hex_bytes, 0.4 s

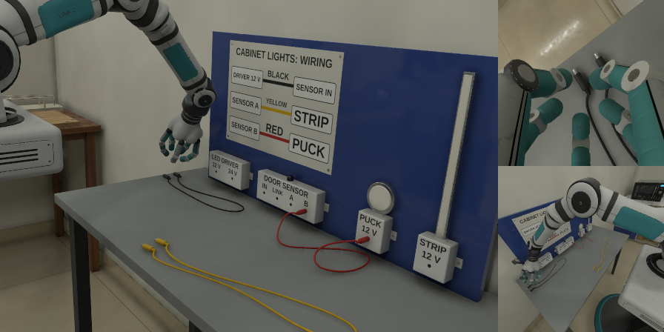R -207 412 1482, -34 84 42, 51 54 -67, 36, tips 0 -26 147, 25 -8 146, 15 21 146, -15 21 147, -25 -8 147. Base. Camera 1301, 2 29 96, 100 -5 0

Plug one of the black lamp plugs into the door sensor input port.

7FC7DB9A37EF7FF79AC59800800800800800800800800800800800800800800800800800800
